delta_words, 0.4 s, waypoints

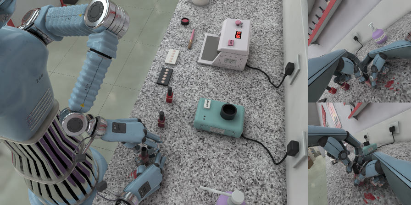R -47 786 388, -37 53 77, 88 -6 47, 26, tips 17 68 126, 26 111 128, 7 111 128, -10 64 58, -22 63 51. L -47 740 395, 12 99 4, -99 12 -5, 24, tips 16 -69 126, 25 -110 127, 6 -109 127, -10 -63 72, -21 -61 63. Camera 815, -1 78 62, 100 2 0

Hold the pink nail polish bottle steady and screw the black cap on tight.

R right 0 tipaway 0 close 15t501512498i499490499m500490498r500501500l500500499 L right 0 tipaway 0 close 7t500497501i500505500m500505500r500500499l500500499
